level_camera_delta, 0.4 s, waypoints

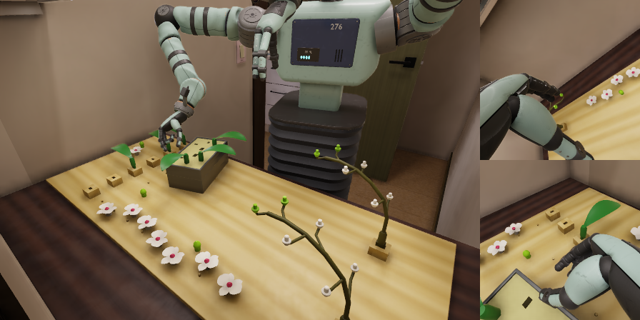R -221 358 735, 19 66 -73, -95 31 3, 18, tips 13 18 104, 12 61 106, 5 36 62. L 50 97 526, 0 100 0, 41 0 91, 81, tips 13 10 103, 18 -89 104, 3 -89 105. Base. Camera 474, -1 49 87, 100 3 0

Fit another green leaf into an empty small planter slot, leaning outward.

R485506536523542482500t500500500i500500500m500500500 L500500500 B500500500
